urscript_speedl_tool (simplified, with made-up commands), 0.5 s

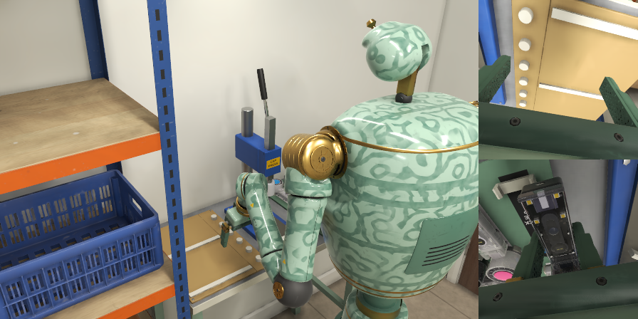R 263 885 1275, -15 97 21, -83 -1 -56, 35. L 1 822 1069, -15 96 24, -83 1 -56, 110. Base. Camera 930, 0 47 88, 100 0 0

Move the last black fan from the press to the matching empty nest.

right: speedl(in_tool([0.001, -0.057, 0.006, 0.00, 0.00, 0.00]), a=5)
right: rq_move(189)
left: speedl(in_tool([0.000, 0.000, 0.000, 0.00, 0.00, 0.00]), a=5)
left: rq_move(0)
set_base([0.000, 0.000, 0.000])
